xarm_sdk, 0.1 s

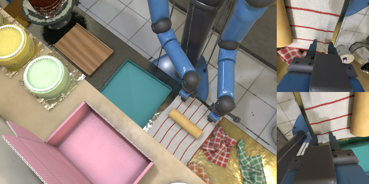R 333 156 858, 1 5 -100, 98 -20 0, 40. L 358 327 851, 0 0 -100, -98 20 0, 40. Base. Camera 769 198 2078, -25 -22 -94, -53 85 -5
right.set_servo_cartesian([332.8, 156.2, 857.9, -179.9, -2.7, 78.6])
right.set_gripper_position(360)
left.set_servo_cartesian([358.3, 326.8, 850.9, -179.8, 0.2, -101.6])
left.set_gripper_position(364)
base.move(0.0, 0.0, 0.0)

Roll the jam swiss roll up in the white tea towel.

right.set_servo_cartesian([332.0, 156.5, 842.9, -180.0, -2.7, 78.7])
left.set_servo_cartesian([356.9, 324.7, 840.5, -179.7, 0.1, -101.6])
base.move(0.1, 0.0, 0.0)
